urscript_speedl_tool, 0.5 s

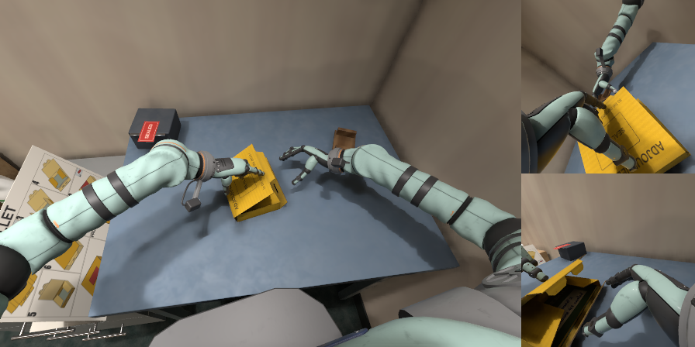R 94 549 395, -75 61 -25, -32 0 95, 73, tips 13 -4 104, 17 80 107, 3 83 105. L -27 516 327, 27 96 12, -87 30 -39, 61, tips 13 11 103, 13 -89 104, 5 -37 62. Base. Head -17 50. Camera 1389, 2 82 57, 100 -3 0

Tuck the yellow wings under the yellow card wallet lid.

speedl(in_tool([0.009, -0.001, 0.011, 0.02, 0.11, -0.01]), a=5) # right
rq_move(93) # right
set_thumb([0.000, 0.017, 0.000]) # right
set_index([0.001, -0.022, -0.001]) # right
set_middle([0.000, -0.022, 0.000]) # right
speedl(in_tool([0.000, 0.000, 0.000, 0.00, 0.00, 0.00]), a=5) # left
rq_move(62) # left
set_thumb([0.000, 0.000, 0.000]) # left
set_index([0.000, 0.000, 0.000]) # left
set_middle([0.000, 0.000, 0.000]) # left
set_base([0.000, 0.000, 0.000])
set_head([0.00, 0.00])
